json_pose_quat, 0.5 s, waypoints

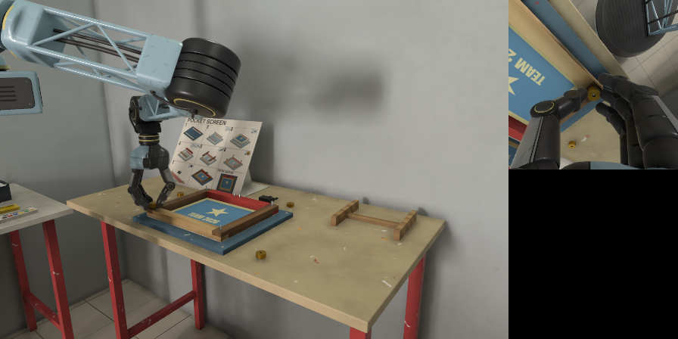R 432 149 68, -3 1 -100, -91 41 3, 20, tips 0 -22 176, 30 17 177, 0 22 179, -30 16 178. Camera 168 -948 433, 48 84 -25, 86 -50 -2
{"arm": {"position": [0.432, 0.149, 0.068], "rotation": [0.010, 0.543, -0.839, -0.011], "gripper": 0.020, "thumb": [0.000, -0.022, 0.176], "index": [0.030, 0.017, 0.177], "middle": [0.000, 0.022, 0.179], "ring": [-0.030, 0.016, 0.178]}}

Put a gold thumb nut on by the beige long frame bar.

{"arm": {"position": [0.431, 0.148, 0.068], "rotation": [0.006, 0.261, -0.965, -0.012], "gripper": 0.006, "thumb": [0.000, -0.019, 0.175], "index": [0.030, 0.016, 0.177], "middle": [0.000, 0.015, 0.177], "ring": [-0.030, 0.017, 0.178]}}
